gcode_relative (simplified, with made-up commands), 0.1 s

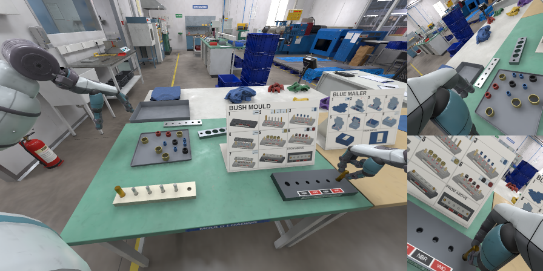R 743 -326 932, 1 1 -100, 87 50 1, 0, tips 22 44 153, 24 73 154, 9 56 79. L 497 568 1081, 0 0 -100, -100 0 0, 119, tips 21 14 152, 30 -130 154, 6 -130 154. Base. Head 26 39. Camera 222 37 1373, 70 33 -64, 43 -90 0

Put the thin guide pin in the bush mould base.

T1 G91 G1 X-0.2 Y0.2 Z-0.7 A0.0 B0.0 C0.0 S0.5
